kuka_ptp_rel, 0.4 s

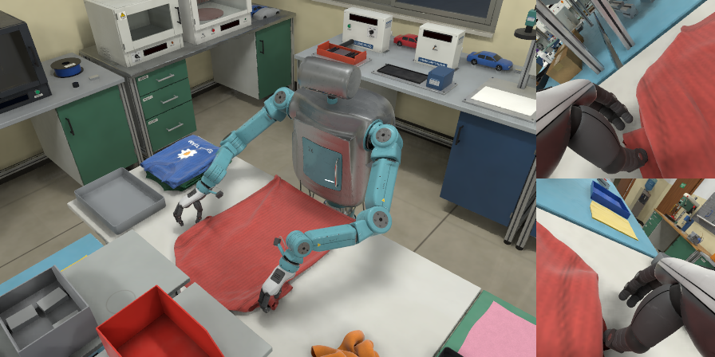R joints 50 34 -43 94 11 -77 71, 634 -264 32, 22 7 -97, 86 -49 16, 45, tips 15 17 124, 21 77 125, 4 77 125. L joints 61 26 -44 70 31 -63 35, 688 234 25, 4 -8 -100, -100 -9 -4, 40, tips 15 -19 124, 21 -74 125, 4 -74 125. Torso joints 250. Base. Camera 1309 896 1204, -55 -58 -60, -70 72 -4

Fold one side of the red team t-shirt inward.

R: PTP_REL {A1 -0.43, A2 -0.52, A3 -0.30, A4 -0.73, A5 -0.74, A6 0.69, A7 0.37}
R: GRIP(45.4)
L: PTP_REL {A1 -0.47, A2 -0.35, A3 -0.15, A4 -0.73, A5 -0.40, A6 0.94, A7 0.05}
L: GRIP(39.8)
